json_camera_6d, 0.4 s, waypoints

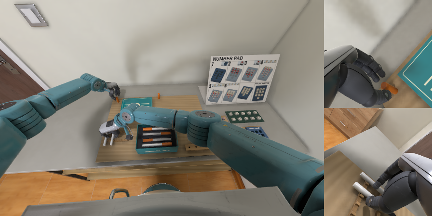R -262 147 584, -17 62 76, -98 -7 -17, 9, tips 15 30 124, 15 64 126, 7 44 74. L -300 -77 737, 0 62 78, -11 78 -62, 26, tips 15 -26 124, 24 -67 125, 7 -67 125. Base. Camera 1391, 0 -62 -78
{"right": {"position": [-0.262, 0.147, 0.584], "rotation": [0.056, 0.779, -0.625, -0.983, -0.066, -0.170], "gripper": 0.009, "thumb": [0.015, 0.030, 0.124], "index": [0.015, 0.064, 0.126], "middle": [0.007, 0.044, 0.074]}, "left": {"position": [-0.300, -0.077, 0.737], "rotation": [0.994, 0.086, -0.071, -0.111, 0.778, -0.618], "gripper": 0.026, "thumb": [0.015, -0.026, 0.124], "index": [0.024, -0.067, 0.125], "middle": [0.007, -0.067, 0.125]}, "base": [0.000, 0.000, 0.000]}

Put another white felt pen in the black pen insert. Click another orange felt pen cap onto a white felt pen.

{"right": {"position": [-0.262, 0.154, 0.594], "rotation": [0.056, 0.780, -0.623, -0.983, -0.065, -0.170], "gripper": 0.009, "thumb": [0.015, 0.030, 0.124], "index": [0.015, 0.064, 0.126], "middle": [0.007, 0.044, 0.073]}, "left": {"position": [-0.299, -0.069, 0.747], "rotation": [0.994, 0.087, -0.070, -0.112, 0.779, -0.617], "gripper": 0.026, "thumb": [0.015, -0.027, 0.124], "index": [0.023, -0.068, 0.125], "middle": [0.007, -0.067, 0.125]}, "base": [0.000, 0.000, 0.000]}
